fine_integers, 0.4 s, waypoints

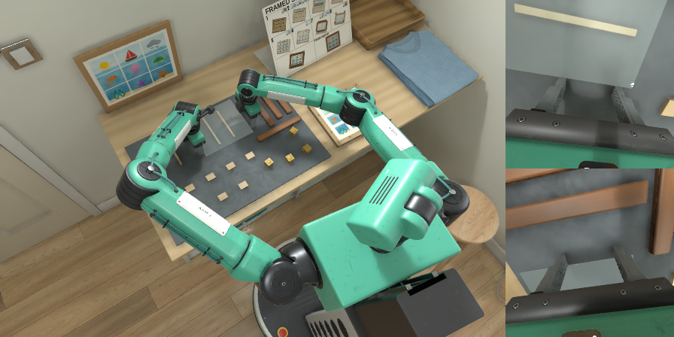R 695 68 28, -1 1 -100, -99 -16 0, 71. L 657 295 27, 0 -2 -100, -99 -16 0, 70. Base. Camera -1 380 1188, 38 -19 -91, -39 -92 3
69503,6763,2783,-23826,20365,211,7058,65686,29524,2739,23774,-20282,200,6958,0,0,0

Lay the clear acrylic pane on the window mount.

69010,7125,4063,-23846,20214,382,7047,65182,28792,4027,23777,-20120,354,6953,0,-3,0
